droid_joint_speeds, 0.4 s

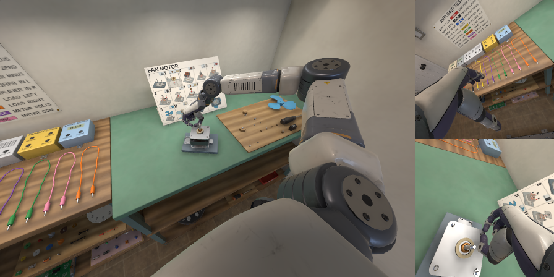R joints 106 63 -117 99 102 -45 -6, 559 -288 81, -11 0 -99, 79 60 -9, 0, tips 18 35 107, 20 55 108, 7 45 63, -10 43 56, -22 42 51. L joints 94 96 -55 126 94 -90 31, 380 400 304, 0 0 -100, -100 0 0, 96, tips 15 12 123, 21 -106 124, 4 -106 125, -13 -107 122, -28 -104 102. Torso joints 617. Base. Camera 114 -47 529, 55 -40 -73, -59 -81 0

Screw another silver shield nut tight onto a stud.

[-0.68, -0.24, 0.85, -0.76, 0.92, -0.97, -2.23, 0.93, 0.002, -0.010, 0.000, -0.002, 0.012, 0.000, 0.000, 0.000, 0.000, 0.000, 0.000, 0.000, 0.000, 0.000, 0.000, -0.01, 0.02, -0.02, 0.01, -0.01, 0.03, -0.01, 0.00, 0.000, 0.000, 0.000, 0.000, 0.000, 0.000, 0.000, 0.000, 0.000, 0.000, 0.000, 0.000, 0.000, 0.000, 0.000, 0.007, 0.000, 0.000, 0.000]
